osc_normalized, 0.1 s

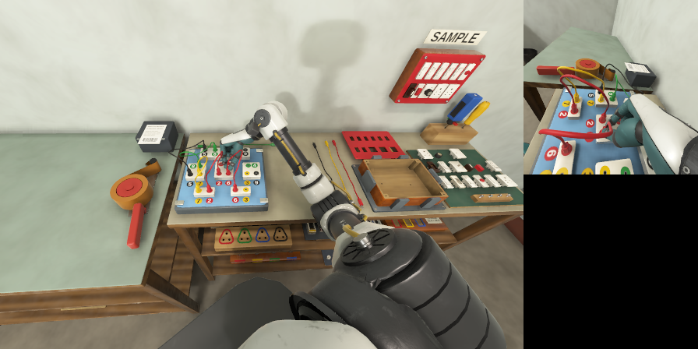R 500 -261 84, -18 35 -92, 85 52 3, 0, tips 17 41 125, 16 56 126, 7 44 65, -10 42 58, -21 41 53. Base. Head -38 46. Camera 93 -53 578, 48 -42 -77, -61 -79 5

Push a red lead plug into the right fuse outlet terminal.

[0.004, -0.002, 0.013, 0.000, 0.000, 0.000, 1.00, 0.000, 0.000, 0.000, 0.000, 0.000, 0.000, 0.000, 0.000, 0.000, 0.000, 0.000, 0.000, 0.000, 0.000, 0.000, 0.000, 0.000, 0.000, 0.000, 0.000]
